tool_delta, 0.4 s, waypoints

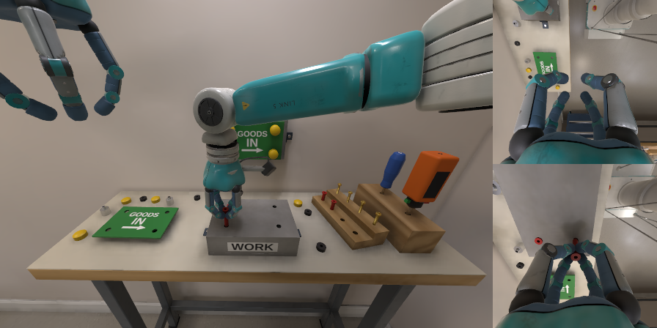R -45 247 283, -1 100 -1, -72 -2 -70, 5, tips 0 -8 122, 10 0 122, 0 10 123, -8 0 122. L -189 19 190, 1 100 0, 70 0 -71, 30, tips 0 22 123, 22 0 123, 0 -22 123, -22 0 123. Base. Head 0 25. Camera 348, 0 42 91, 100 0 0

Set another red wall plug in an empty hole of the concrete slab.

R500500519500500501495t500507496i489500494m502489494r511500494 L500500500500500500499t500500500i500500500m500500500r500500500 B500500500 E500500
